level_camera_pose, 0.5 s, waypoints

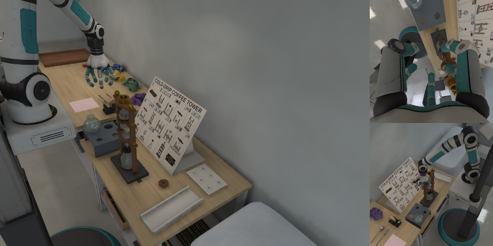R -395 531 1176, 1 100 0, 81 -1 -59, 72, tips 0 -44 147, 42 -14 147, 26 36 147, -26 36 146, -42 -14 147. Base. Camera 1012, 3 54 84, 100 -6 0
R401633544501600500581499441072t500500500i500500500m500500500r500500500l500500500 B500500500

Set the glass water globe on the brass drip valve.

R378640565500600500581500441073i499501500
